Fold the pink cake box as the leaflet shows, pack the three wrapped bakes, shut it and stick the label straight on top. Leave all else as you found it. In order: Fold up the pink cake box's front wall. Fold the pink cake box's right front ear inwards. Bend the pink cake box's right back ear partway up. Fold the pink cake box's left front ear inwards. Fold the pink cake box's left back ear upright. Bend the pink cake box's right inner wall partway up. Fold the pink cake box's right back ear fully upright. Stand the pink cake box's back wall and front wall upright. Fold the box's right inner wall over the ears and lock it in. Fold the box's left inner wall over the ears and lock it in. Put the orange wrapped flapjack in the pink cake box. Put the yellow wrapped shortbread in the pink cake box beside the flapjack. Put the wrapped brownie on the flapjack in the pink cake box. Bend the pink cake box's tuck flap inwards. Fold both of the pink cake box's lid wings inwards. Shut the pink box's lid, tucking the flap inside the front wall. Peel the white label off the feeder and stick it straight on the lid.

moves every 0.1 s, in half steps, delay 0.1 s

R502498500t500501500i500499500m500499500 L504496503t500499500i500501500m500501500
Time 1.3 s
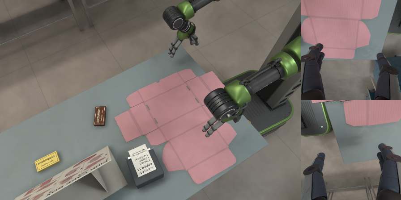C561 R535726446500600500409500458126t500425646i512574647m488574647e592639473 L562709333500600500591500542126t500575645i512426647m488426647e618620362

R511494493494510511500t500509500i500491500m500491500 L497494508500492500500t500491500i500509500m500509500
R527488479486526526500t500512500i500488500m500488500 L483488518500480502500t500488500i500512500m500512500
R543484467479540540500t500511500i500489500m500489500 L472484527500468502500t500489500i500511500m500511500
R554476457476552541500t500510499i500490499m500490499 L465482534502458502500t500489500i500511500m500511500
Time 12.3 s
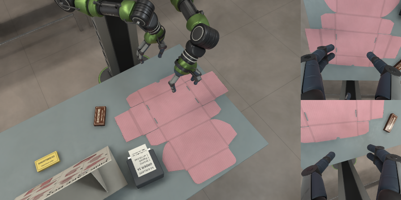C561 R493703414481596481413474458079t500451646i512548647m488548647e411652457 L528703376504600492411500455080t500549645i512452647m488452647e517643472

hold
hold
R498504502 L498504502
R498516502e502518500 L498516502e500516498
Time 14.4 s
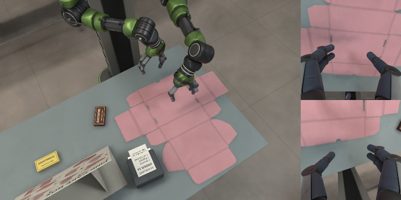C561 R493724414481596481413474458079t500451646i512548647m488548647e411673457 L528724376504600492411500455080t500549645i512452647m488452647e517664472

R512578500492502543500 L507576495508500503500
R512582498492502545500 L507584495509500505500
R510558499494502533500 L507584495509498505500
R504532501 L506582497509498505500
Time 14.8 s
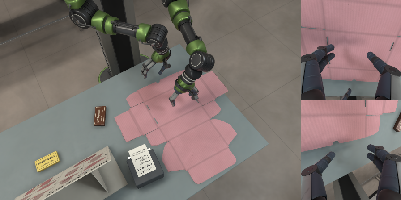C561 R494735414460589478421454460079t500451646i512548647m488548647e421672453 L529735375502600497411500455080t500549645i512452647m488452647e519661467

L504566499
L500550500
L498536502
L498530502
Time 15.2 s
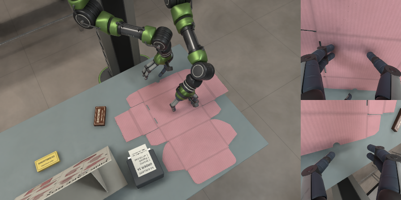C561 R494738414455586477423450461079t500451646i512548647m488548647e426671451 L529746375500600500411500454080t500549645i512452647m488452647e522656459

L499526504
Li500501500m500501500
hold
Lt500501501m500502501
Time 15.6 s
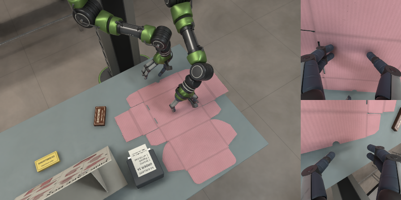C561 R494738414456587477423450461079t500451646i512548647m488548647e426671451 L529746374501600500411501454081t500549645i512451646m488451646e522654457

Li500502501
L499524504
hold
Lm500503502
R500500498 Li500503502
hold
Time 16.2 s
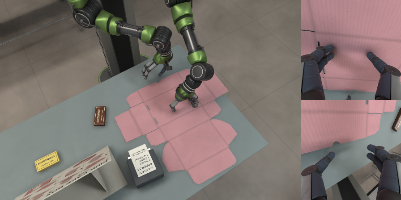C561 R494738414456587477423450461079t500451646i512548647m488548647e426671451 L529746374500600500411500454081t500549645i512451646m488451646e522655457

R503500496502500500500
R505504493
R505516491 Lt500502501m500504501
R506528489 Li500504501
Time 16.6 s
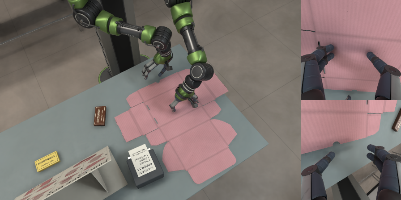C561 R494738414456587477423450461079t500451646i512548647m488548647e426671451 L529746374501600500411501454081t500549645i512451647m488451647e522655457

R508526483
R511518477
R511508479 Lm500504501
R506504489498500500500
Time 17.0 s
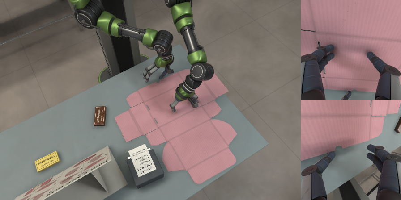C561 R496741412456587478423450460078t500453646i512548647m488548647e428670450 L529746374501600500411500454081t500549646i512452647m488452647e522655457

R501496496487500494500t500498500 Lt500501500
R498488502472500486500t500497500 Lm500503501
R495480505460502481500 Lt500496500i500504500m500504500
R497474508455502476500t500497500 Lt500493500i500505500m500506500
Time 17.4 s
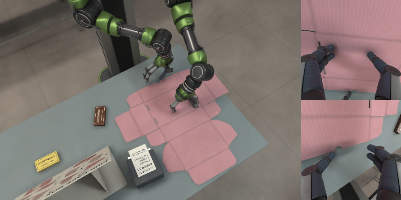C561 R495741412459586471421450464079t500452646i512548647m488548647e426671451 L530746374501600500411501454081t500550646i512452647m488452647e522654456

R497470506455502476500 Lm500505500
R500468502453500474500 Lt500495500i500505500m500505500
R502468498453500474500t500498499 Lt500496500i500504500m500504500
R507470493455500472500 Lt500497501i500503501m500503501
